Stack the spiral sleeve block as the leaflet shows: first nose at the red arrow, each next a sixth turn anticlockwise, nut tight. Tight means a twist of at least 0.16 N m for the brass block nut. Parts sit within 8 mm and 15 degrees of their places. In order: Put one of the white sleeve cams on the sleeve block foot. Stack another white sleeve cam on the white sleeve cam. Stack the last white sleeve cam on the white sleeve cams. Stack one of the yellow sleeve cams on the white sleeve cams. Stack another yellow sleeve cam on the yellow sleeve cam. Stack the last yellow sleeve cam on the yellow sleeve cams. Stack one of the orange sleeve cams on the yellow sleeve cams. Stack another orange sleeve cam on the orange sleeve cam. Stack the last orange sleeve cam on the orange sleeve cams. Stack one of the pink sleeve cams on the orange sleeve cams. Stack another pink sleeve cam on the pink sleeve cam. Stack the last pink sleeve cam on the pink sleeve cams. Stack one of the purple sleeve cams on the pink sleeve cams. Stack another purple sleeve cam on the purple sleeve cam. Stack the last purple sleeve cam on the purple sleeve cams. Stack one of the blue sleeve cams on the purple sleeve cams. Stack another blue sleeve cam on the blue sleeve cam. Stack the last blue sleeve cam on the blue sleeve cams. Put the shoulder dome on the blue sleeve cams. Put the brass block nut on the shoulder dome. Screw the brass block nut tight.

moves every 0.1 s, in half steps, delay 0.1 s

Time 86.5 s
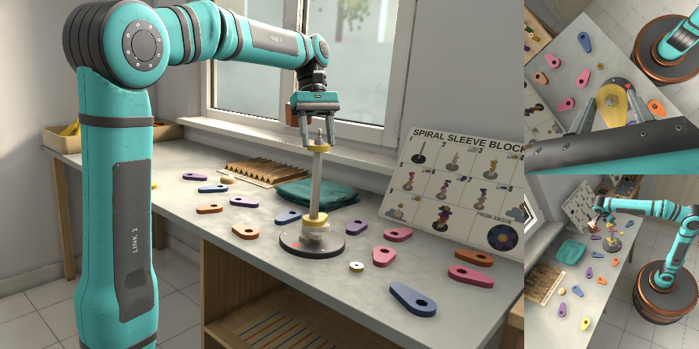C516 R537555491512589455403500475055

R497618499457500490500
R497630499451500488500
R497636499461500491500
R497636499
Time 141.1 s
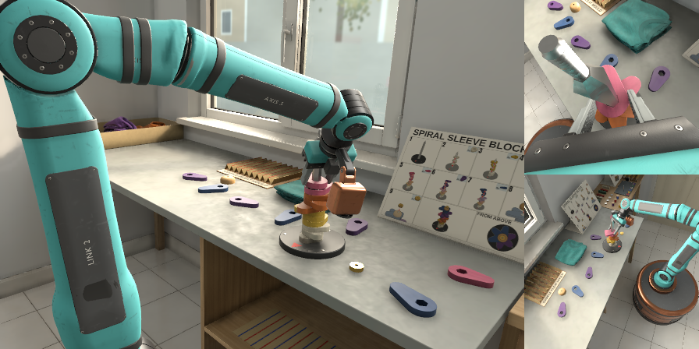C516 R536575493485579559597500525055

hold
hold
R499502498499500498518
hold
hold
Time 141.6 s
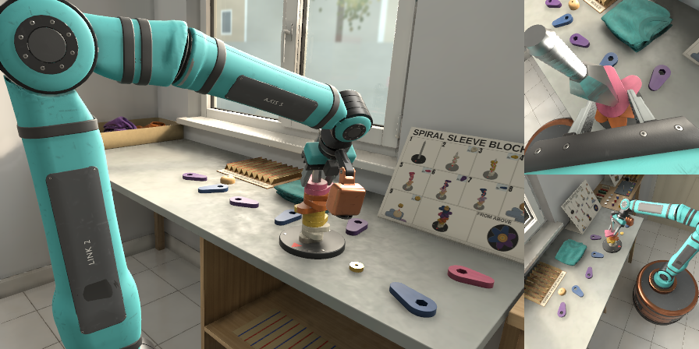C516 R536575493485580558597500525060

hold
R502486488498498501500
R507468471498494501500
R523456453498472501500
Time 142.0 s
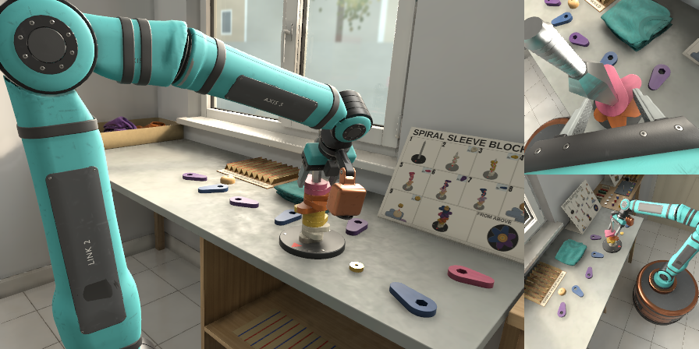C516 R537574491485580558597500526073

R545456437497442499500
R566470435497410497500
R580490439497390497500
R586506448497380497500
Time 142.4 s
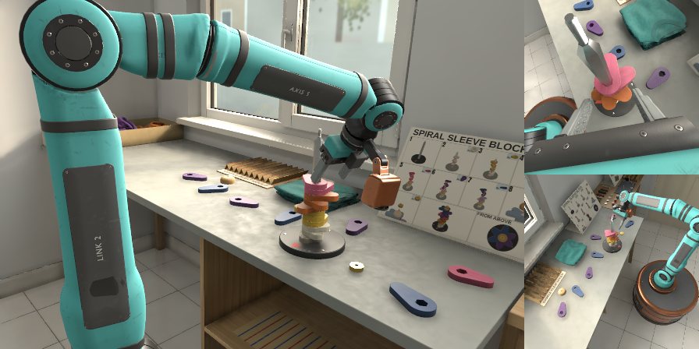C516 R544569483469582549584499555073

R588516456497376497500
R587522460496374495500
R588524462498374494500
R588526462498374494500
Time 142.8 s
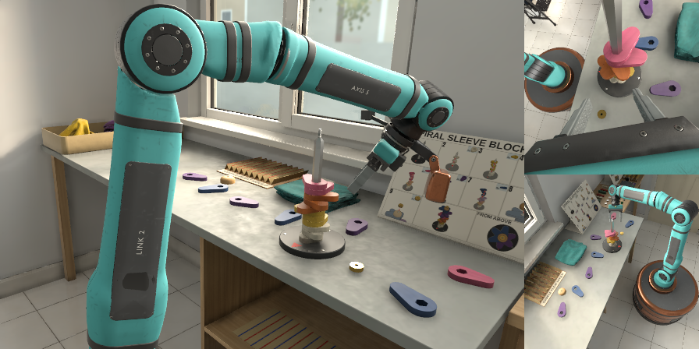C516 R558572475448584517530499595073

R589526464499374494500
R587526465499374494500
R590526466501374493500
R590528466502374495500
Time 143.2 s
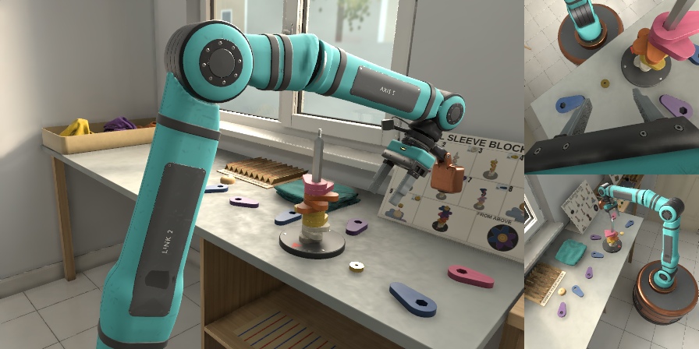C516 R575577469454586477453499588073

R590528466504374494500
R590528466505374496500
R591526468505374496500
R592528467505374496500
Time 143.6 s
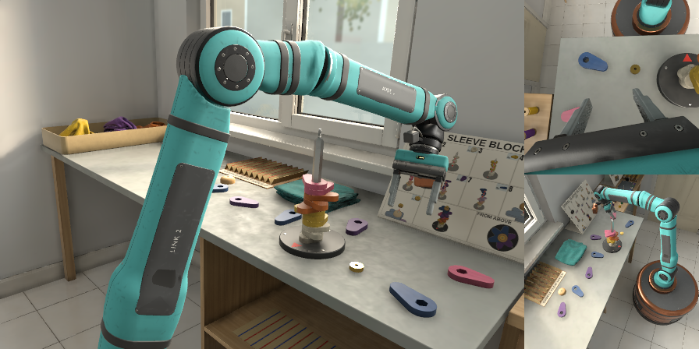C516 R588581464477587457411499545073

R593530469506374498500
R593532469506374499500
R591538469506374499500
R588550471506380499500
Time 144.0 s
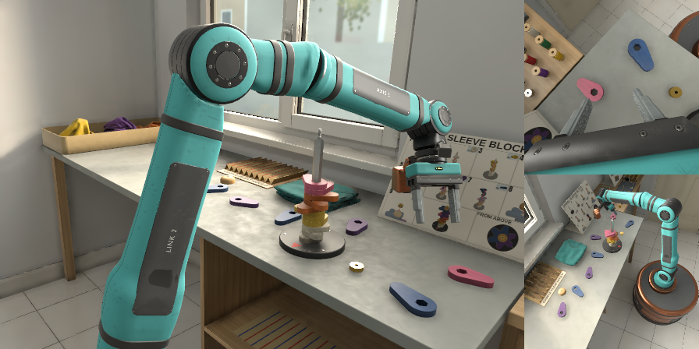C516 R605588458513589457405498468073

R580568474506390499500
R563578479504412500500
R540580487504444500500
R517562495502470499500
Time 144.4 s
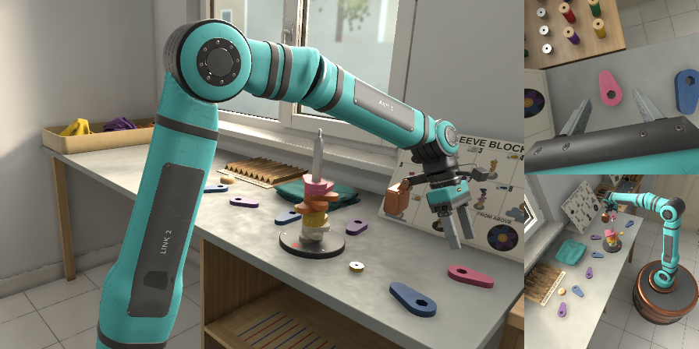C516 R616598455530590470432499427073

R504536498
hold
R497502499502500499500
hold
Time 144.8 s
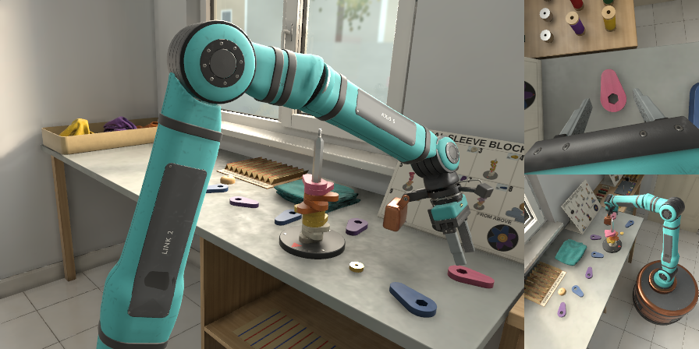C516 R617604454533590473438499421073

hold
R498516501
R498534501
R498550501
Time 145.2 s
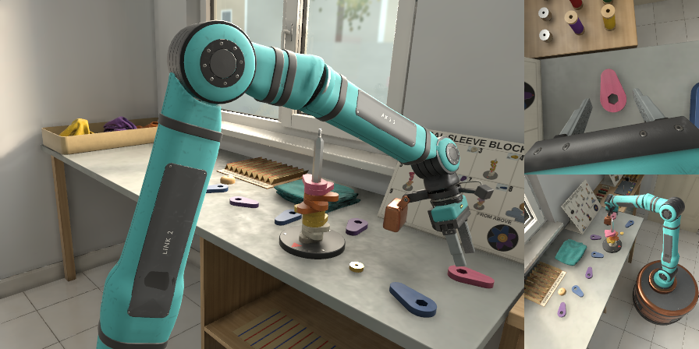C516 R617605454533591474438500422073

R497550499
R497538499
R497526499500500500476
hold
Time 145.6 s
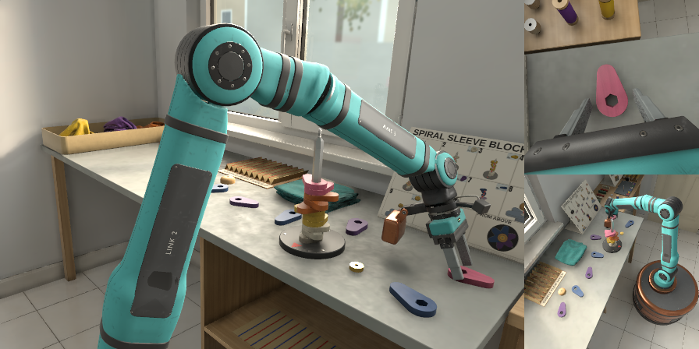C516 R617614454533591473438500422068

hold
R498500501
R498498501
R498482501
R496460502500504500500
R485424504500514500500
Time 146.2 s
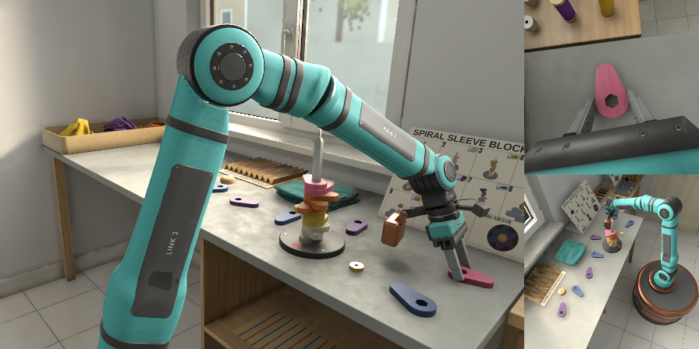C516 R617614454533591473438499422055

R467394510502530499500
R440374522503556501500
R415366530503580503500
R396364536503598503500
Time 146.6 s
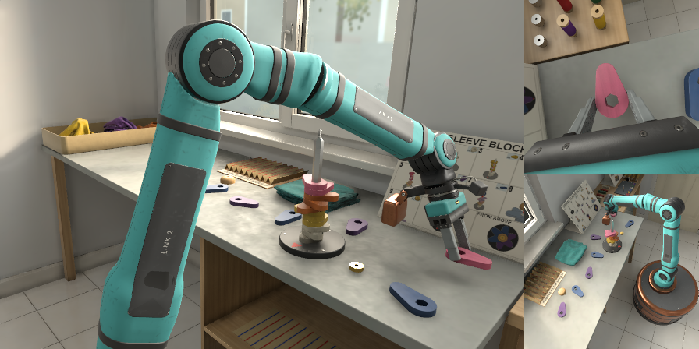C516 R612598456527591469424500435055

R385368541503610503500
R377368544505616502500
R374370546507620501500
R372372546507622501500
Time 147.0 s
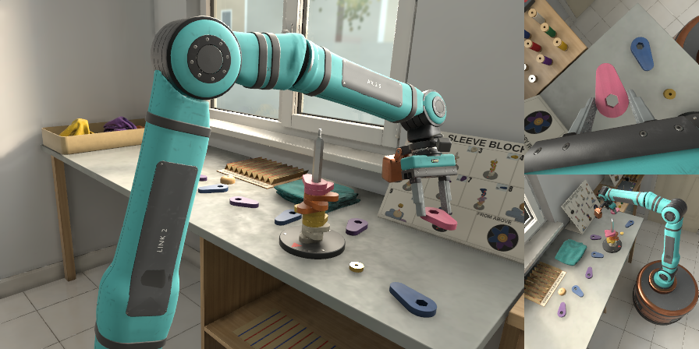C516 R596579462508592462402501482055

R372372546507622501500
R372374546506622499500
R372374546506622498500
R373376548504622498500
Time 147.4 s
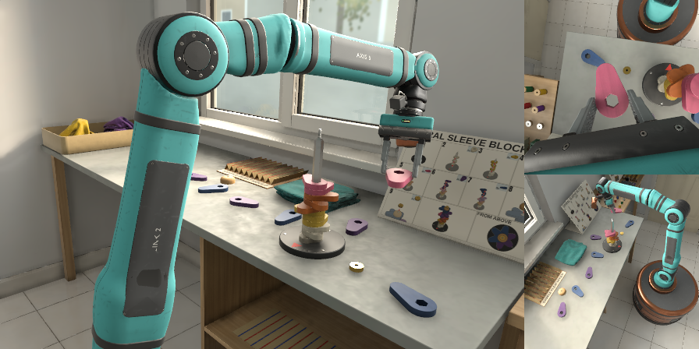C516 R576559469484594469412500547055

R374378552504620498500
R374388556503620501500
R376400562500616504500
R382430570499610513500
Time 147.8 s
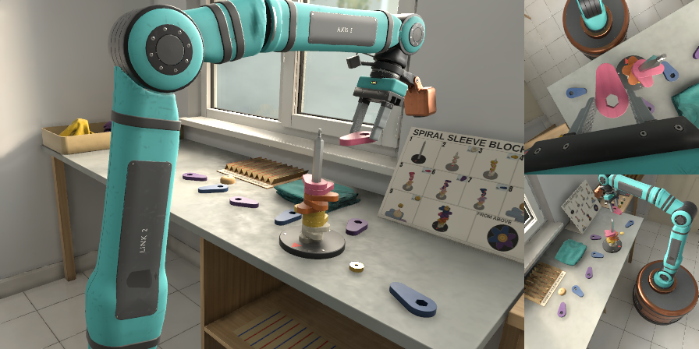C516 R556540478471595487461500592055

R394462576500598520500
R419500565502574519500
R445524545502550514500
R472528525
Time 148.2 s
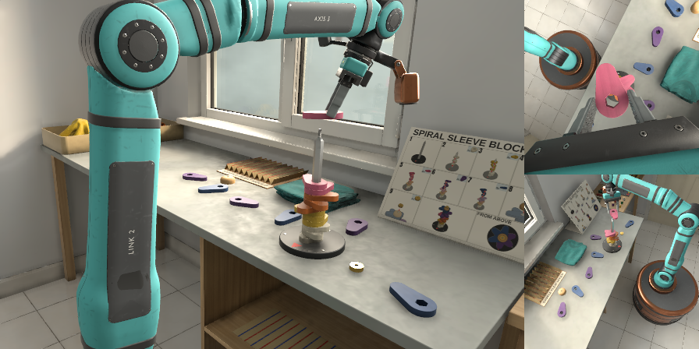C516 R539532489462592506516500599055

R487518510502512504500
hold
hold
hold
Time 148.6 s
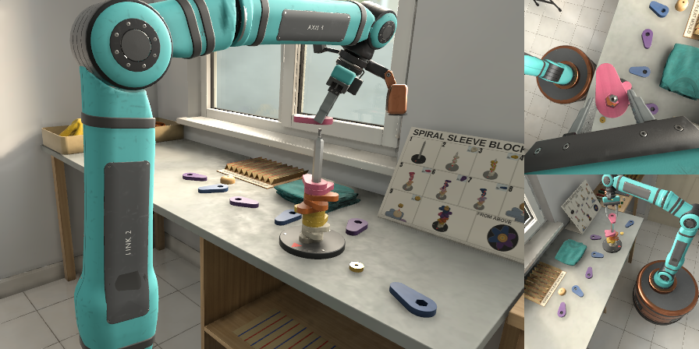C516 R536536492459591511527500596055

hold
R497522499
R497544499
R496558500500502500500
R497556499
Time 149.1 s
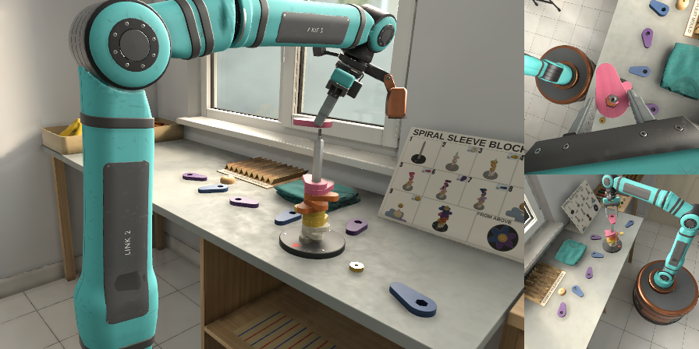C516 R536540492459591511527500596055

R497548499
R499542498
R499546498502500504500
R497556499504500509500
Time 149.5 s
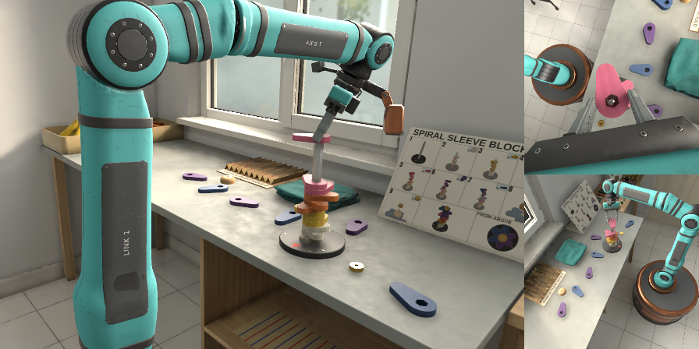C516 R536547492460591512528500596055

R497576499506500519500
R497590499507500525500
R497594499506500524500
R497586499
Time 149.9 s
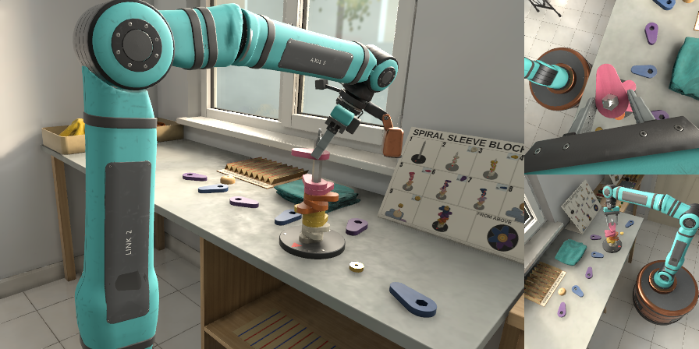C516 R536559492452587514528500596055

R497566499501500502500
R497544499499500494500
hold
hold
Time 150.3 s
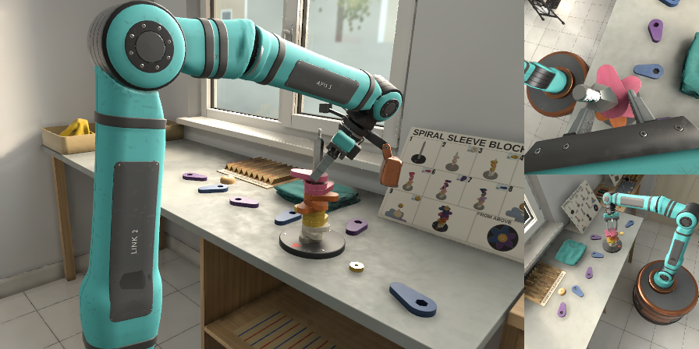C516 R535571492448584515527500596055

hold
hold
R499500498500500500518
hold
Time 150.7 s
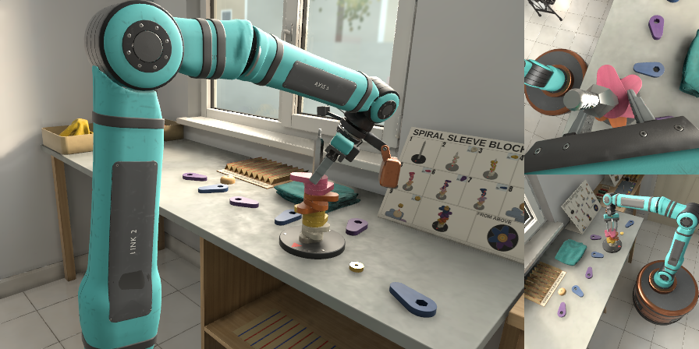C516 R535572492449585515527500596055

hold
hold
R508488499
R526472500
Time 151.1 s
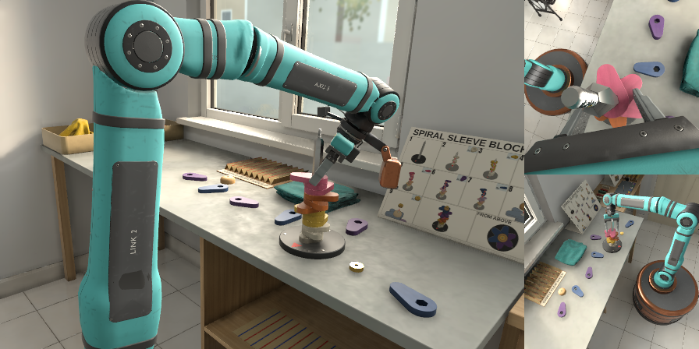C516 R536572492449585515527500596073

R557472510499500498500
R591492528498502496500
R614524551497506493500
R622556571498512490500
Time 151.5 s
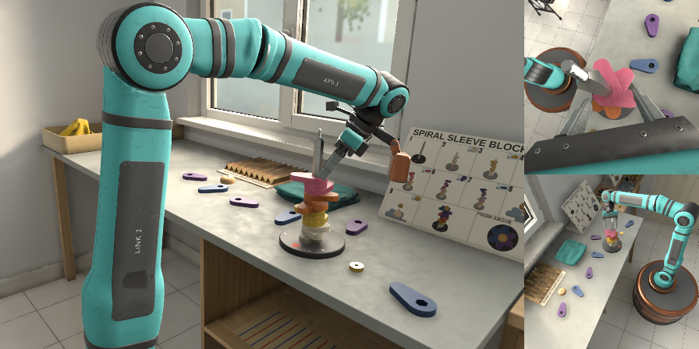C516 R543569493450585515528500596073

R611582585498518490537
R593604590497524488500
R572618587495528489500
R556624578495528489500
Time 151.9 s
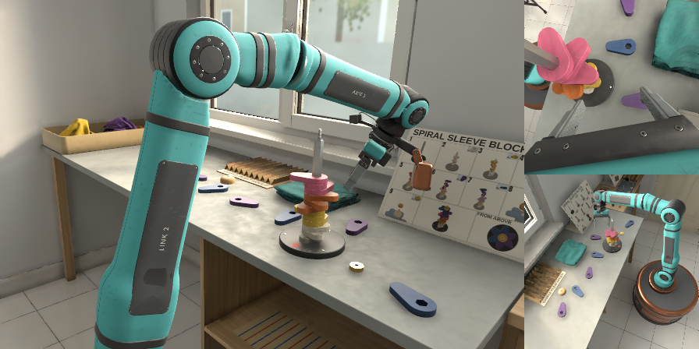C516 R562580506456588517535500594108

R537614560497522493500
R521596539499514494500
R510566518500508496500
R502536506
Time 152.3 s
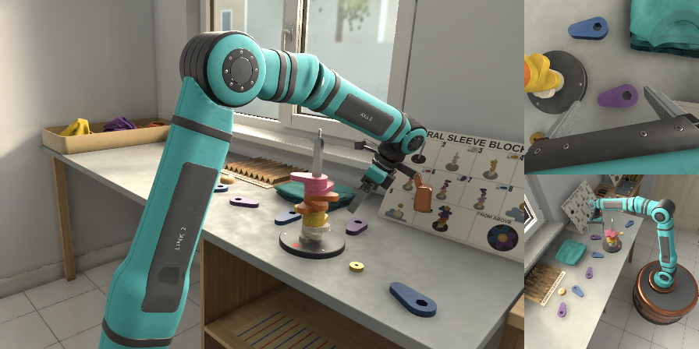C516 R570599517462590520547501588110

hold
hold
R498498501
hold
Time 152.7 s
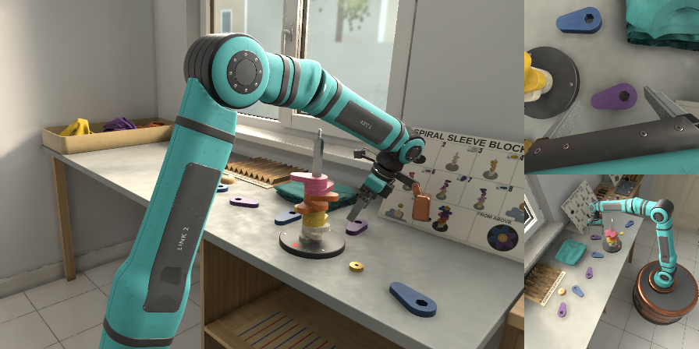C516 R570604518463591521549500587110

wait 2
R497518499
R497536499
R497550499500502500500
R499550498
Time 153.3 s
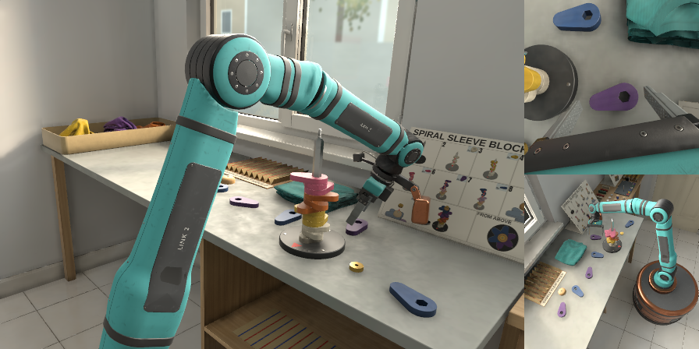C516 R570609518463591521549500587110

R497540499
R499526498500500500483
hold
R497504499
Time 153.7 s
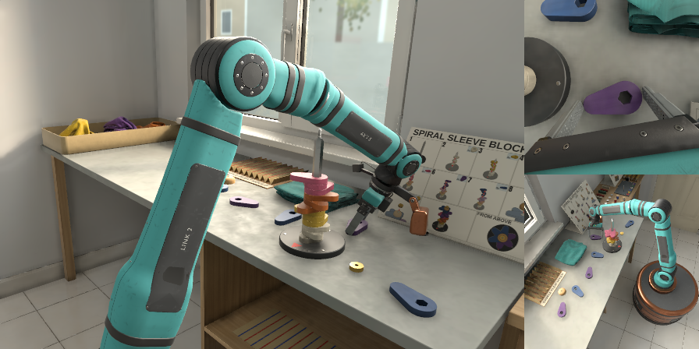C516 R570614517463591521549500587100

hold
R497500499
R497488499
R497468499500500500504
R495434493
R491402484500502500500
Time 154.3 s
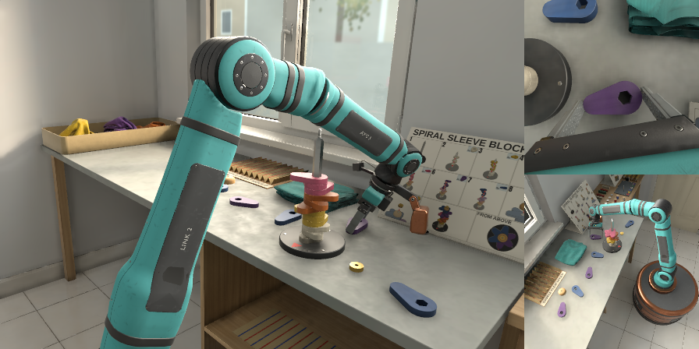C516 R570611517463590521549500587100

R483374470500504500500
R477358456500506500500
R470350445501506502500
R468348440501506502500
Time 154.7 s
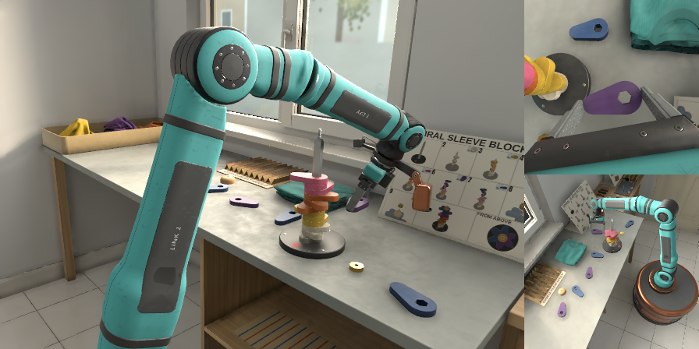C516 R567589512464591522552500586100

R465350439501506502500
R463350440501508502500
R461350440501508502500
R459350439501508502500
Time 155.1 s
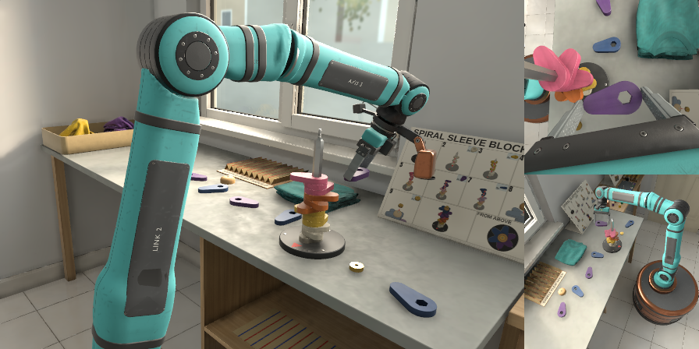C516 R561566502464590524555500583100

R455350441500508500500
R449354443500510500500
R432364449500514500500
R411382456500518500500
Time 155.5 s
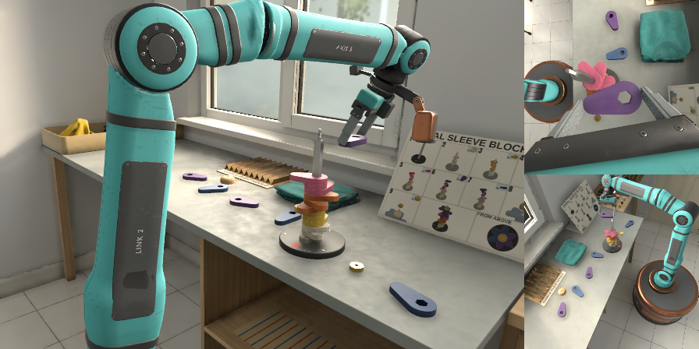C516 R555545494465590526559500581100

R391418469500522500500
R380458480497522499500
R402498490497518499500
R430520495499512498500
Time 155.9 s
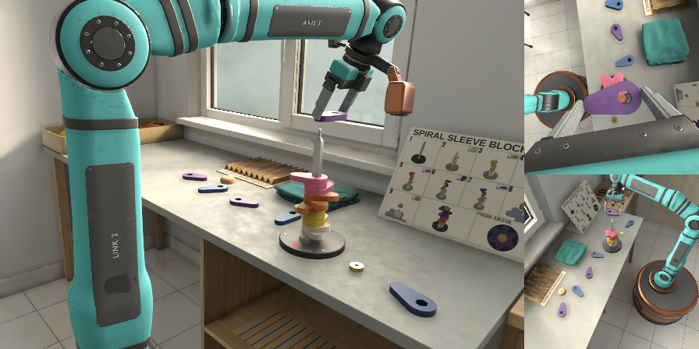C516 R538532489469590529568500573100

R464522498500506500500
hold
R493504499
hold
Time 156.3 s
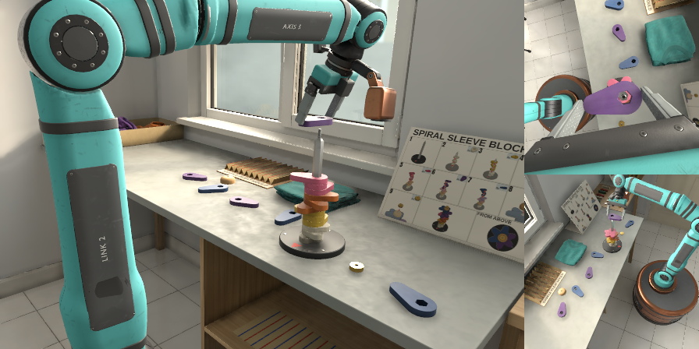C516 R532536488470591530571500570100

hold
hold
R499520498
R499542498
R499558498
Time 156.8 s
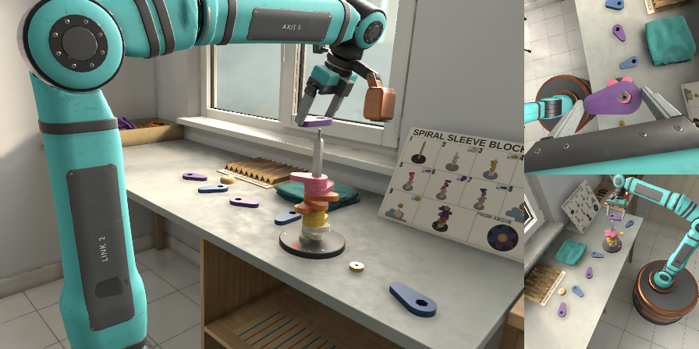C516 R532537488470591530571500570100

R497556499
R497548499
R497544499
R497556499
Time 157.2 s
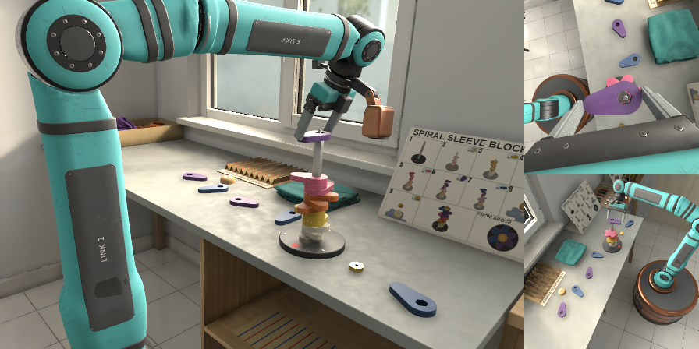C516 R532546489470590530571500570100

R497572499
R497590499
R498598501
R498584501
